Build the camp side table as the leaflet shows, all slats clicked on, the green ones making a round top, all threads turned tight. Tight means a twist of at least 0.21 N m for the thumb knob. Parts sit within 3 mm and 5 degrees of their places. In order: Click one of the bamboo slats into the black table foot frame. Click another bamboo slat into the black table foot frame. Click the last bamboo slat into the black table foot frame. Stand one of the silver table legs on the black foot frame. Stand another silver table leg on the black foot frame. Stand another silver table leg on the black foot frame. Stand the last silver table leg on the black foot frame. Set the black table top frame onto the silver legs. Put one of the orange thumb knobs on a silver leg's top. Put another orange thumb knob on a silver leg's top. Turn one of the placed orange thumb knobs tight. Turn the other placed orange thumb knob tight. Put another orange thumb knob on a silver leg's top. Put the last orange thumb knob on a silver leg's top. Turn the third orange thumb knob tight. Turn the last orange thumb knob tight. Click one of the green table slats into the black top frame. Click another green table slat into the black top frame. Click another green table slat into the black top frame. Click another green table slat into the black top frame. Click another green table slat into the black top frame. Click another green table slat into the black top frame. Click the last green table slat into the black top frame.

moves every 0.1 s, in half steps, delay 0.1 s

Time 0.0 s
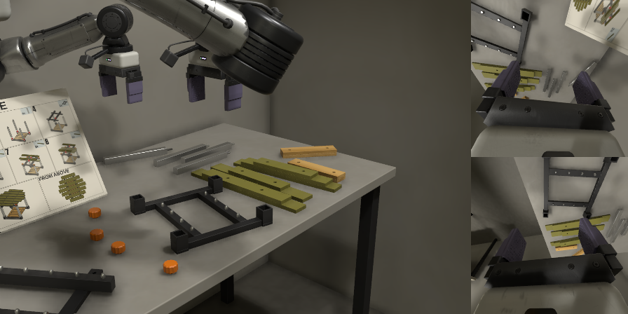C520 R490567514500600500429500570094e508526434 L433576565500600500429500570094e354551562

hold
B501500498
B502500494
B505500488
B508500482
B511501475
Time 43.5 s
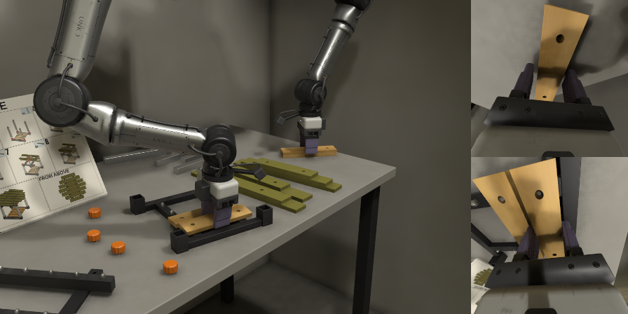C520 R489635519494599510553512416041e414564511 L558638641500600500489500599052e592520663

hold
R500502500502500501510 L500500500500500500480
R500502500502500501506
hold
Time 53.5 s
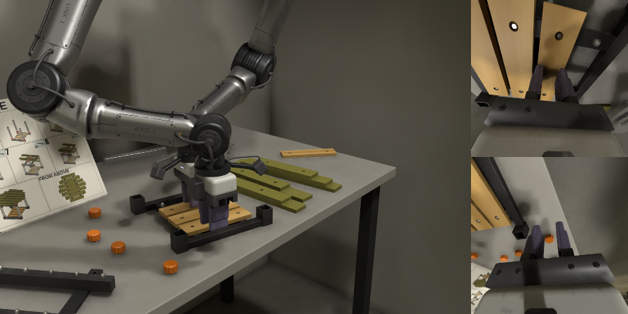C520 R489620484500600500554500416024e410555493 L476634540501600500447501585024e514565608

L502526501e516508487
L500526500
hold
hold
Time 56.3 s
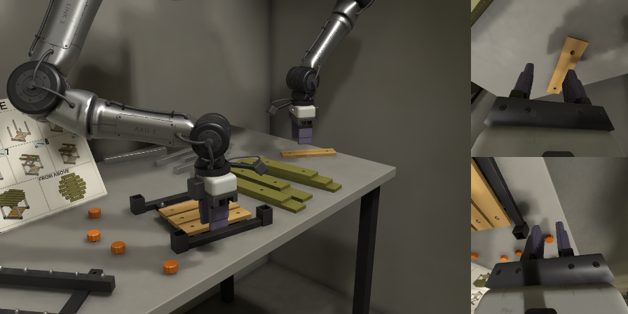C520 R489620484500600500554500416024e410555493 L552626632501600500483500599052e593518663

L534510548500508500500
L515516523500504500500
hold
L500506500
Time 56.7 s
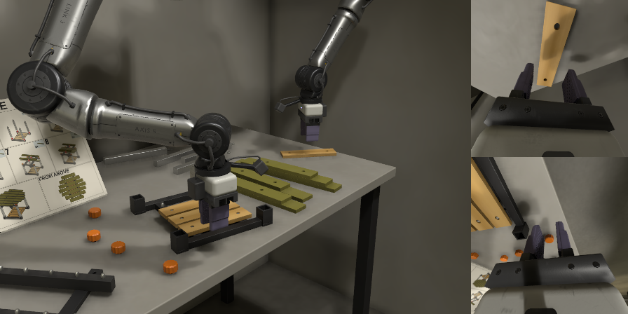C520 R489620484500600500554500416024e410555493 L558628641500600499488501599052e597513664

hold
hold
hold
L500514500
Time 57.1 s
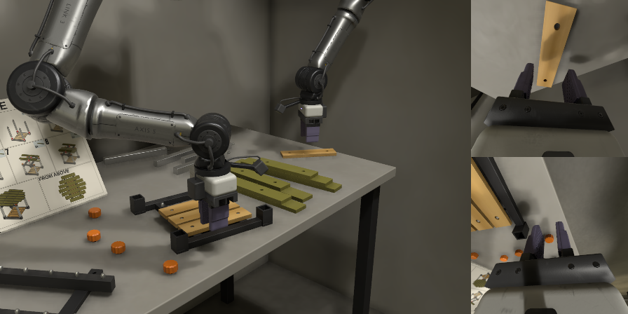C520 R489620484500600500554500416024e410555493 L558628641501600500488501599052e597513664

L500532500
L500550500502502501500
L498556499
L501546498
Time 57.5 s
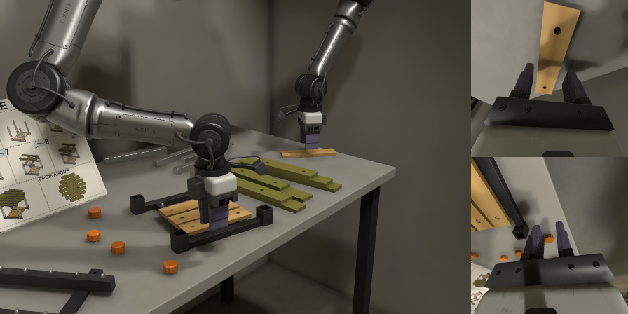C520 R489620484500600500554500416024e410555493 L558634641500600500489500599052e594517663

L500528500
L500512500
L500504500
hold
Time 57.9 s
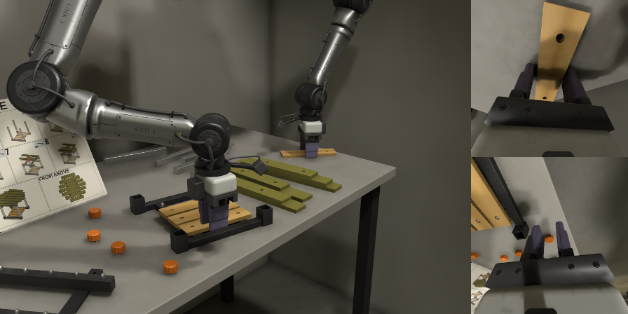C520 R489620484500600500554500416024e410555493 L558641641500600500489500599052e591522662

L500500500500500500480
hold
hold
hold
hold
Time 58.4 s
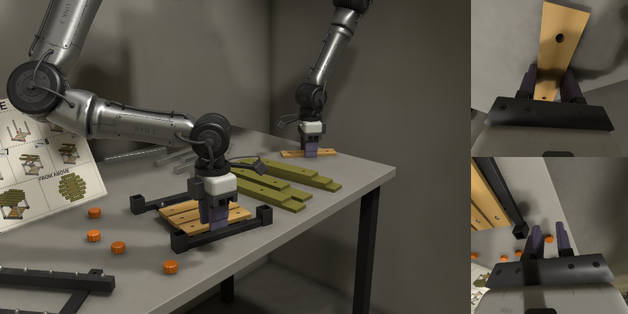C520 R489620484500600500554500416024e410555493 L558641641500600500489500599041e591523662

hold
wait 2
L500484500
L495464496e520476501
L477444481500498500500e517472504
